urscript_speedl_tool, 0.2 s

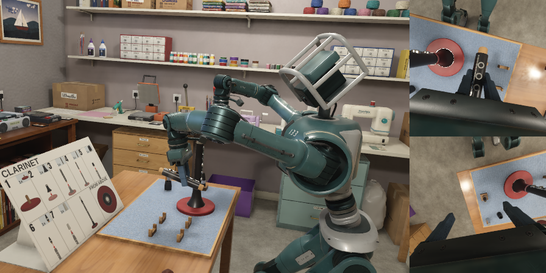R 81 309 1405, 0 100 0, -24 0 -97, 110. L -38 420 1081, 24 97 -6, -24 0 -97, 26. Base. Camera 586, 1 23 97, 100 -6 0

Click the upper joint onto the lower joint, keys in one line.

speedl(in_tool([0.000, 0.000, 0.000, 0.00, 0.00, 0.00]), a=5) # right
rq_move(0) # right
speedl(in_tool([0.064, -0.065, -0.216, 0.00, -0.70, 0.00]), a=5) # left
rq_move(255) # left
set_base([0.000, 0.000, 0.00])
